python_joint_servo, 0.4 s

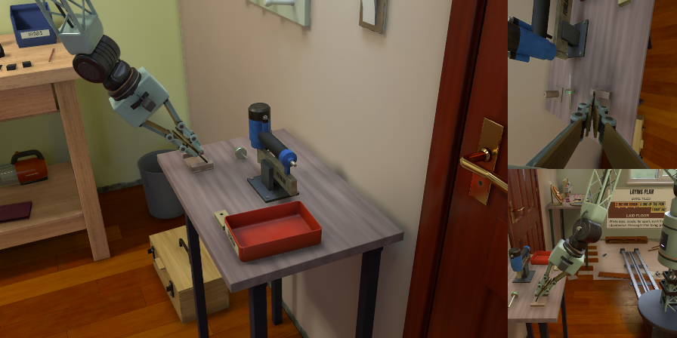R joints -42 59 96 -98 24 45, 844 540 55, 60 -1 -80, -80 1 -60, 3. Torso joints 164. Base. Camera 538 -681 672, 32 81 -48, 92 -38 -3
arm.servo_j([-0.727, 1.021, 1.682, -1.719, 0.423, 0.788])
arm.gripper.move(0.003)
torso.move(0.164)
base.move(0.000, 0.000, 0.000)

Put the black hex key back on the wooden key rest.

arm.servo_j([-0.736, 1.046, 1.690, -1.770, 0.436, 0.858])
arm.gripper.move(0.000)
